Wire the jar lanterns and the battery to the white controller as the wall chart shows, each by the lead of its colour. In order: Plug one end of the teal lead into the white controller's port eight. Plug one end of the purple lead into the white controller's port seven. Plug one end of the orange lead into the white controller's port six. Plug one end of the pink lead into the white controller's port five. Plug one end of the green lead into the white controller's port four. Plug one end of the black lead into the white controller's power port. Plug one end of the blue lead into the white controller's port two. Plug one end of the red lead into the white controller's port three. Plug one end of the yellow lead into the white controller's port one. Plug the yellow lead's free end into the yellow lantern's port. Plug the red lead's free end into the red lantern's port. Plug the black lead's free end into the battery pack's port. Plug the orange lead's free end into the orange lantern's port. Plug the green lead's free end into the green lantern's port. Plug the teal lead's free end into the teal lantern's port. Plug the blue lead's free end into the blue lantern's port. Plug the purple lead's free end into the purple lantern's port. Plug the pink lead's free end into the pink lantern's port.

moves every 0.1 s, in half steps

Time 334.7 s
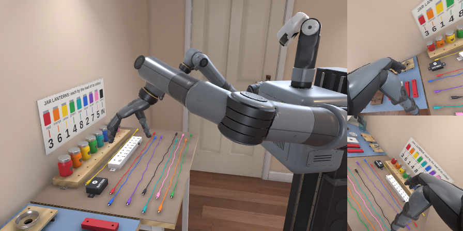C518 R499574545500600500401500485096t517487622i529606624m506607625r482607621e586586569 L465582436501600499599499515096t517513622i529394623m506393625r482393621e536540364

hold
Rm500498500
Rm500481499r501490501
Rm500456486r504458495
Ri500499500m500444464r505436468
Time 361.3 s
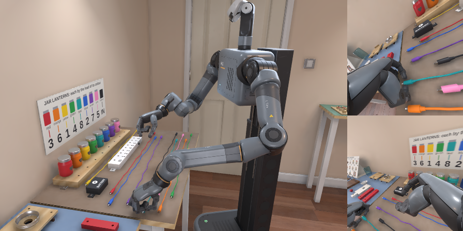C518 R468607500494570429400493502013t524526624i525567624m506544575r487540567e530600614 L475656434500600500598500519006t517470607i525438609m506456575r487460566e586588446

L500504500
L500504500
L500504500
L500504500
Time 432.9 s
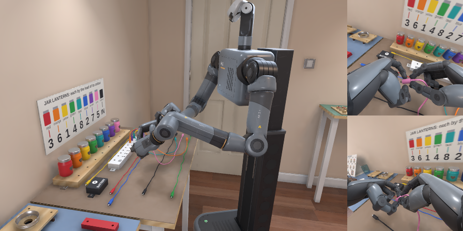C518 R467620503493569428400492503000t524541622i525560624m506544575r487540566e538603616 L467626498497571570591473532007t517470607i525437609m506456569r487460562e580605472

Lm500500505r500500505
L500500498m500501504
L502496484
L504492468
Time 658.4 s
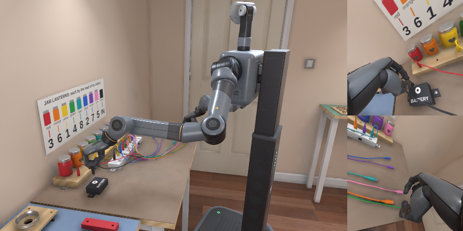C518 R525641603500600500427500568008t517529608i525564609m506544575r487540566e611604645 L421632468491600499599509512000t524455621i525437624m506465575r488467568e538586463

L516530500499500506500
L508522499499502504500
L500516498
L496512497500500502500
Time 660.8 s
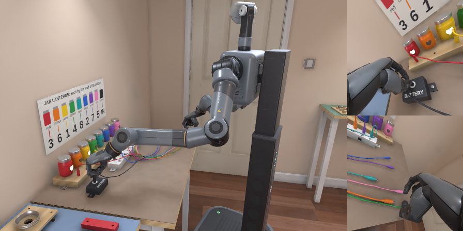C518 R525641603500600500427500568008t517529608i525564609m506544575r487540566e611604645 L422641468486599498598514512000t526454621i525436624m506465575r488467568e541590466

L501510496
L500502498t498495498
L500500498
hold
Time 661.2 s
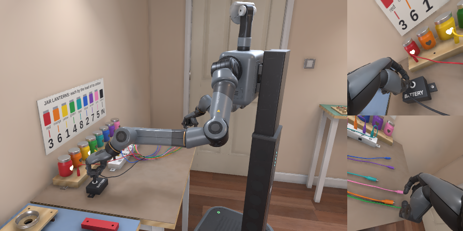C518 R525641603500600500427500568008t517529608i525564609m506544575r487540566e611604645 L422641468488599498599512512000t524454622i525436624m506465575r488467568e541590466

hold
Lt500509502i500497500
Lt504506501
Lt504506501
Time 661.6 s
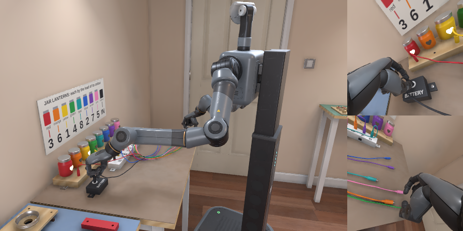C518 R525641603500600500427500568008t517529608i525564609m506544575r487540566e611604645 L422641467488599498599512512000t526460623i525434624m506465575r488467568e541590466

Lt503506501i500497500
Lt499506501
Lt497506501i500499500
Lt497506500i500501500
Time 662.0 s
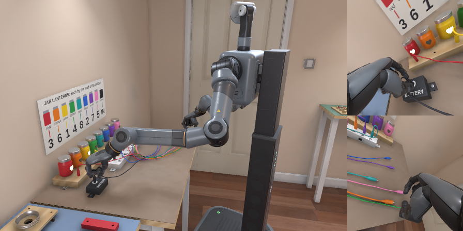C518 R525641603500600500427500568008t517529608i525564609m506544575r487540566e611604645 L422641467488599498599512512001t526466624i525432624m506465575r488467568e541590466

Lt498506500
Lt499507500
hold
hold
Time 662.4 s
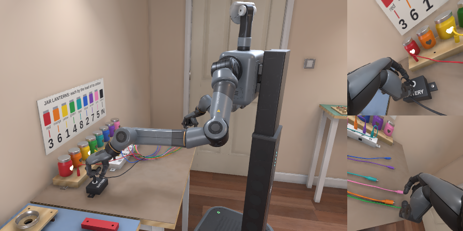C518 R525641603500600500427500568008t517529608i525564609m506544575r487540566e611604645 L422641467488599498599512512007t524472624i525433624m506465575r488467568e541590466

R497520493500498500500 L500482500
R494538487500494500500 L500464498e500482484
R494544485 L502446498
R494542487500494502500 L502436500
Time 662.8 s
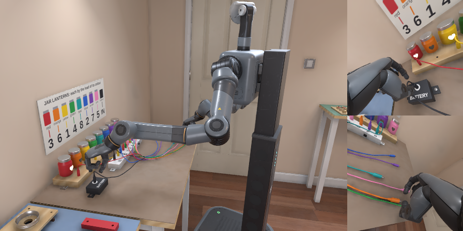C518 R524649600500600500425500566008t517529608i525564609m506544575r487540566e610605644 L422633467488599498599512512008t524473624i525433624m506465575r488467568e541587463

R497536492 L502438502t500501500
R499528496500496500500 L500448502
R500520498 L500470500
R500516500
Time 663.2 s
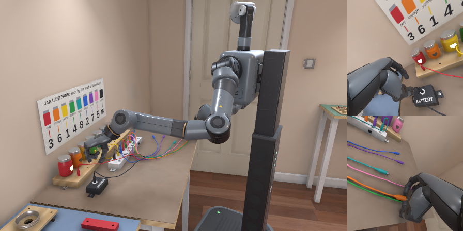C518 R523654599500600500423500564008t517529608i525564609m506544575r487540566e610605644 L422624467488599498599512512009t524474624i525433624m506465575r488467568e541584461

R500514500
R500510500
R500508500
R502506500
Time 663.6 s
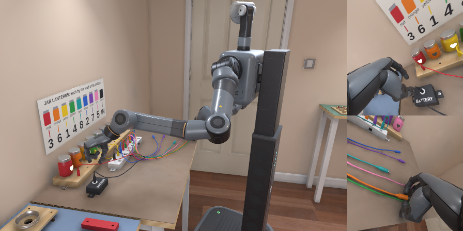C518 R523656599500600500423500564007t517529607i525563609m506544575r487540566e610605643 L422624467488599498599512512009t524474624i525433624m506465575r488467568e541584461

R502504500e497498506
hold
hold
Rt500501500i500497500
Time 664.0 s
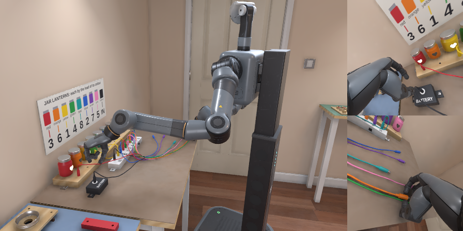C518 R523656599500600500423500564007t517530607i525563609m506544575r487540566e610605644 L422624467488599498599512512009t524474624i525433624m506465575r488467568e541584461

Rt500504500i499495500
hold
R500504500500500500500i499495500
Rt500502500i500496500
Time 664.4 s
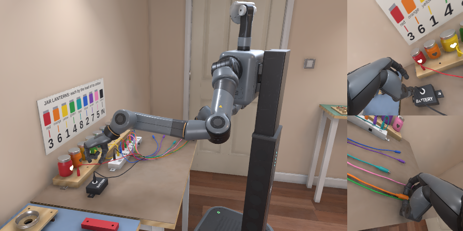C518 R523656599500600500423500564002t517533607i525559609m506544575r487540566e610605644 L422624467488599498599512512009t524474624i525433624m506465575r488467568e541584461

Ri500501500
Rt500498500i500500501
Rt501501499i500497499
Rt501503499i500495498m500500497r500500497
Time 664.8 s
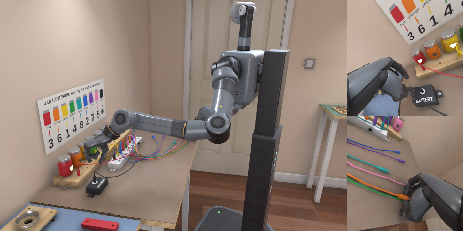C518 R523656599499600500423500564001t517532607i525557608m506544574r487540566e610605644 L422624467488599498599512512009t524474624i525433624m506465575r488467568e541584461

Ri500495498
Rt501504499m500500497r500500497
Rt501504499m500500497r500500497
Rm500500497r500500497
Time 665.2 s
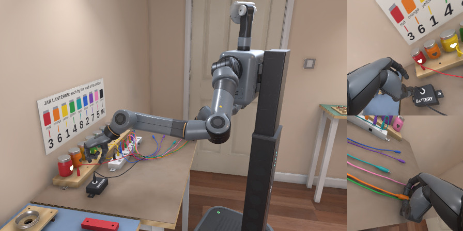C518 R523656599500600500423500564001t517533607i525556608m506544570r487540562e610605644 L422624467488599498599512512009t524474624i525433624m506465575r488467568e541584461

Rm500500497
Ri500496499m500500497r500500497
hold
Rt501504499m500500497r500501497
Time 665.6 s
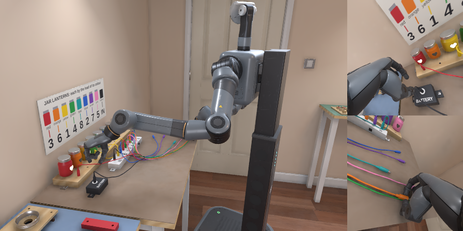C518 R523656599500600500423500564001t517533607i525556608m506544567r487540559e610605644 L422624467488599498599512512009t524474624i525433624m506465575r488467568e541584461

hold
hold
R500486502t501507498i499494497m500501498r500501499 L509496521504504499500
R498468502i499493497 L518492545510508497500
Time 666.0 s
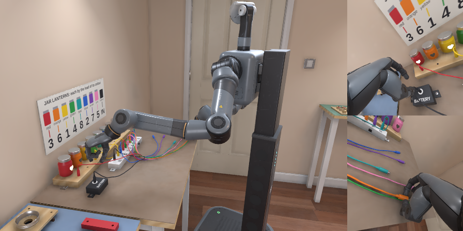C518 R523654599500600500423500564000t517533607i525555608m506544565r487542557e610605644 L423623470489599501599511510009t524474624i525433624m506465575r488467568e541584460

R490448501t501508497r500501499 L529486565515512496500
R480436501t502508497r500501499 L535484578515514496500
R465432501493502503500e468500499 L540486587517514494500
R453436501487504506500i499493496 L539486592519516495500
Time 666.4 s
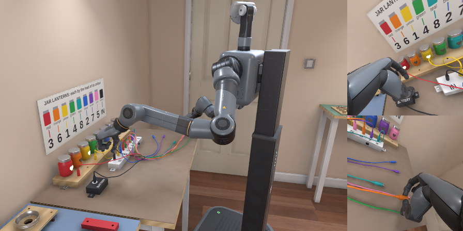C518 R517641599498600497424501565000t516534607i525555609m506545564r486543556e606605644 L431620488492599513600508502009t524474624i525433624m506465575r488467568e545585460

R447448503480508509500 L541486595521516495500
R447460505474510510500 L541488595519516495500
R449470503470510514500 L543488593519518495500e508504503
R447476503469510516500 L543488595521518495500e506504503
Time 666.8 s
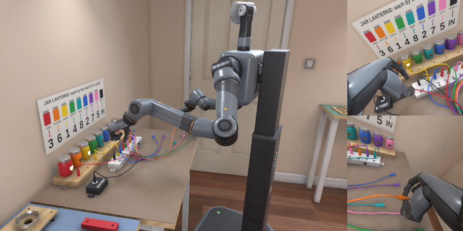C518 R506633599489597478428508569000t516534607i525555608m506545564r486543556e603606642 L440617509498596528599505490009t524474624i525433624m506465575r488467568e548587461

R445482504471510516500 L541490593521516493500
R443484504472512514500 L539490592519516495500
R441490504470512514500 L539490594519516495500
R441494504469510516500e489500490 L541492595519516495500
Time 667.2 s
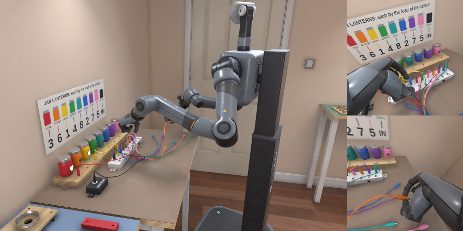C518 R492630599477588458433516572000t516534607i525555608m506545564r486543556e601607639 L449615530506591541598503479009t524474624i525433624m506465575r488467568e549589464

R441496504471510516500e489500492 L541494593519516495500
R443498504471512516500e488502486 L541494595521518495500
R449500503474510512500 L541496595521518495500
R459502502478508511500 L541496593519516495500
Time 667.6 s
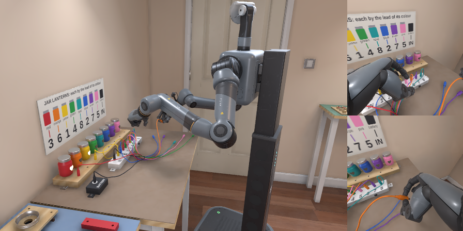C518 R482629599466577445436524573000t516534607i525555608m506545564r486543556e598607637 L457614548514585551595504469009t524474624i525433624m506465575r488467568e548593468

R472502500487506508500 L541498595519516495500
R486504500493504505500 L541500595519516495500
R494500501 L541502595519516495500
R500500500498500502500 L539506592519516495500
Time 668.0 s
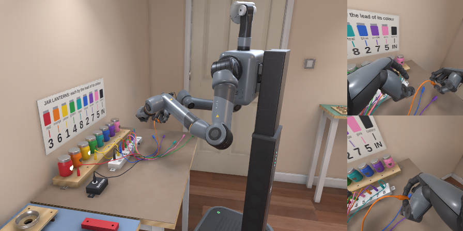C518 R477629599462571441437526573000t516534607i525555608m506545564r486543556e597607635 L467613572525575561590505457009t524474624i525433624m506465575r488467568e546598474

R500500500 L534510586517512496500
L531514577512508498500
L527520566506506499500
L521526553
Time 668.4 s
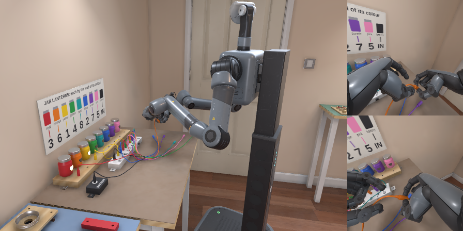C518 R477629599461571441437527573000t516534607i525555608m506545564r486543556e597607635 L474617588530570565587507452009t524474624i525433624m506465575r488467568e544602482

L511528534
L504530515
L497520504
L498510500
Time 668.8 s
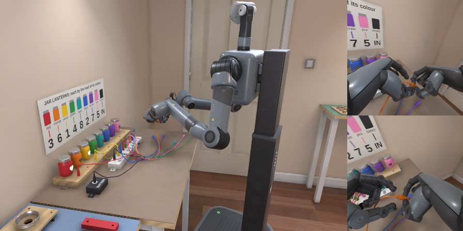C518 R477629599461571441437527573000t516534607i525555608m506545564r486543556e597607635 L475622591530570565587507452009t524474624i525433624m506465575r488467568e545604486

hold
hold
hold
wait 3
L505504505502500498500
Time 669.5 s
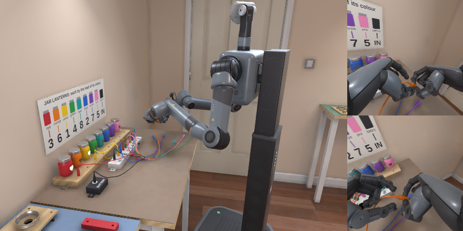C518 R477629599461571441437527573000t516534607i525555608m506545564r486543556e597607635 L475622591530570565587507452009t524474624i525433624m506465575r488467568e545604486

L509508509
L509508509502500498500
L507506509
hold
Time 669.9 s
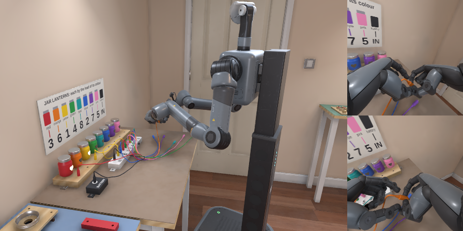C518 R477629599461571441437527573000t516534607i525555608m506545564r486543556e597607635 L476624593531569566587507452009t524474624i525433624m506465575r488467568e546605487

L502502502
hold
hold
Lt500495500i500503500
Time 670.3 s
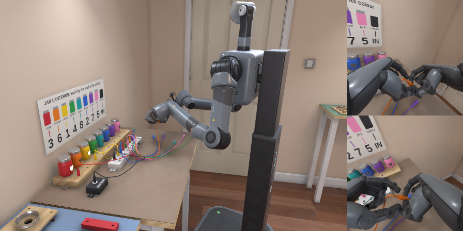C518 R477629599461570440437527573000t516534607i525555608m506545564r486543556e597607635 L476624593531569566587507452008t524474624i525433624m506465575r488467568e546605487

Lt499491499i499506498
hold
Lt500491498i500506498
Lt501491498i500506498
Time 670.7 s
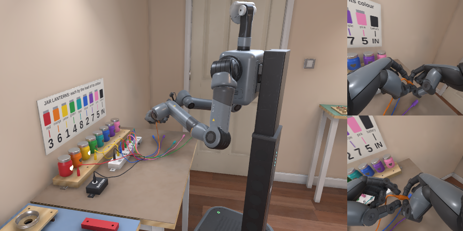C518 R477629599461570440437527573000t516534607i525555608m506545564r486543556e597607635 L476624593531569566587507452000t523465623i525439622m506465575r488467568e546605487

Lt501492499
Lt501493499i500506498
Lt501493499
Lt501491498
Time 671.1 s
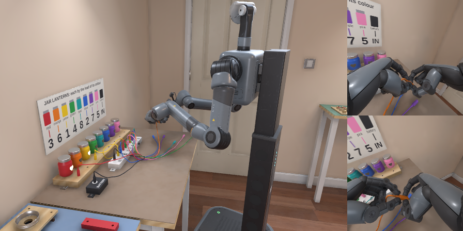C518 R477629599461571441437527573000t516534607i525555608m506545564r486543556e597607635 L476624593531569566587507452000t524460622i525441622m506465575r488467568e546605487

Lt501489496
Lt502487495
Lt502487494
Rt502506498i500495498 Lt502487494
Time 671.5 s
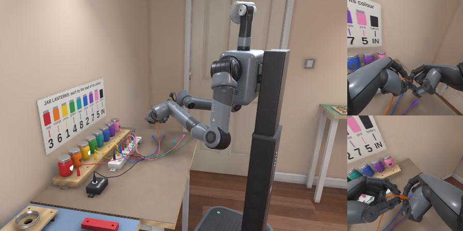C518 R477629599461571441437527573000t516534607i525555608m506545564r486543556e597607635 L476624593531569566587507452000t525457622i525439622m506465575r488467568e546605487

Rt501502499i500498499
Rt500499500i500501500
hold
Rt500498500i500501500
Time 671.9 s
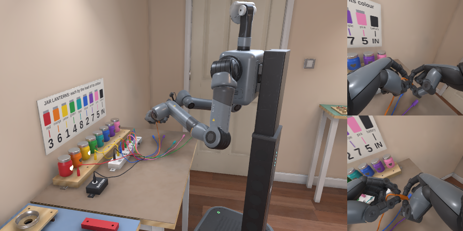C518 R477629599461571441437527573002t516532608i525557609m506545564r486543556e597607635 L476624593531569566587507452000t525456621i525438623m506465575r488467568e546605487

Rt500497500i500502500
Rt500495500i501506500m500500502r500499502
Ri501507499m500499505r500499505
Rt501499500m500500506r500498508
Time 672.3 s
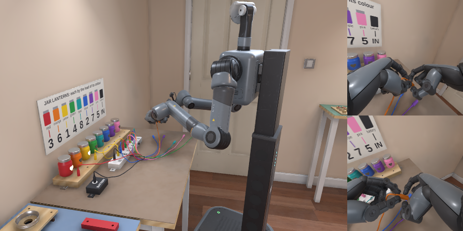C518 R477629599461571441437527573009t516528608i525563609m506544567r487542559e597607635 L476624593531569566587507452000t525456621i525438623m506465575r488467568e546605487

Ri500502500m500500506r500498507
Rm500500506r500499505
Rt500501500r500500503
Rm500500503
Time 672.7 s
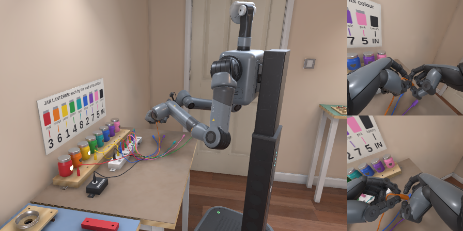C518 R477629599461571441437527573008t517529608i525564609m506544574r487540566e597607635 L476624593531569566587507452000t525456621i525438623m506465575r488467568e546605487

hold
R502498502m500500501
R510494514
R523492525
R539488538505498497500
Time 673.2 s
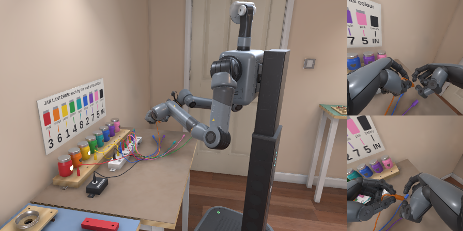C518 R479628602461571441437527573008t517529608i525564609m506544575r487541566e600607637 L476624593531569566587507452000t525456621i525438623m506465575r488467568e546605487

R554486546509498495500 L498498498
R566488546518496490500e545486541 L490492486496494499500
R573492541526492486500 L480484471492488497500
R576494533529490484500 L466478453486480496500
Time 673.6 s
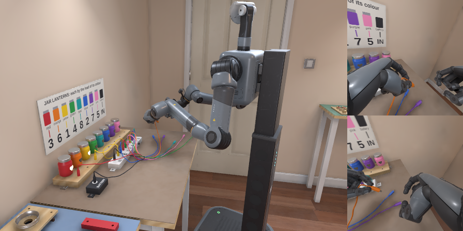C518 R495626613469582451436520574008t517530608i525564609m506544575r487541566e609605645 L473622589528571565590504457000t525456621i525438623m506465575r488467568e546605486

R579498527531490484500 L454476439482474497500
R584504522531490482500 L445478430480472497500
R584508518531490482500 L444482425478470497500
R583514514531492482500e541478524 L442484425478468497500
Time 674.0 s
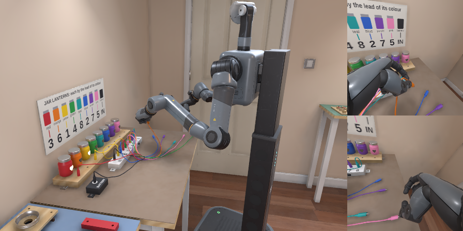C518 R513627618483594469432511573008t517530608i525564609m506544575r487541566e619601650 L461618573516580558597497478000t525456621i525438623m506465575r488467568e545604485

R583522510533492484500e541478522 L442488425478468497500
R580530507531490484500e538480518 L442490425476470497500
R572536502529490484500e533484511 L442492425476470497500
R555540500524492485500e520490503 L440494425478468499500
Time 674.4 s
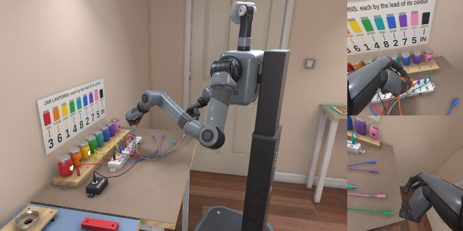C518 R530634620494599490429503570008t517529608i525564609m506544575r487541566e627596654 L448616557506588547600492501000t525456621i525438623m506465575r488467568e540603484

R538542499520494489500e510496499 L440496427478468499500
R520536499516496490500e500502498 L442498427478470497500
R508526499511498493500 L440500425478470497500
R502514498 L440502427478468497500
